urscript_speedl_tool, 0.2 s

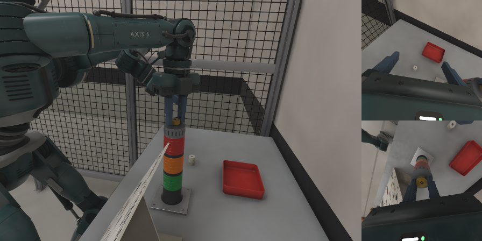R -6 188 493, 0 100 0, 84 0 55, 26. L 3 181 677, 81 58 10, 11 1 -99, 110. Base. Camera 1217, 2 36 93, 100 -5 0

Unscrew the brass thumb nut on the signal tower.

speedl(in_tool([0.000, -0.002, 0.000, 0.01, 0.00, -1.44]), a=5) # right
rq_move(254) # right
speedl(in_tool([0.000, 0.000, 0.000, 0.00, 0.00, 0.00]), a=5) # left
rq_move(0) # left
set_base([0.000, 0.000, 0.00])
